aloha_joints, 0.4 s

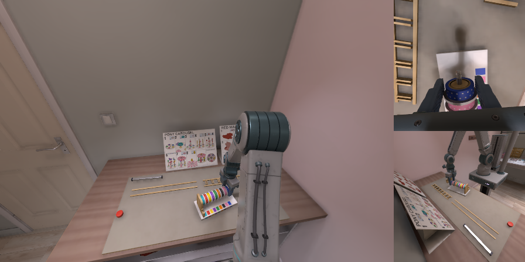R joints 17 24 0 124 0 32 -119, 448 -117 85, 0 0 -100, -98 -22 0, 49. Torso joints 542. Base. Camera 13 134 739, 85 -16 -50, -18 -98 0
[0.292, 0.414, -0.003, 2.169, 0.002, 0.558, -2.085, 0.44, 0.542, 0.000, 0.000, 0.000]

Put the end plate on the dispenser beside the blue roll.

[0.294, 0.396, -0.005, 2.168, 0.003, 0.577, -2.081, 0.56, 0.542, 0.000, 0.000, 0.000]
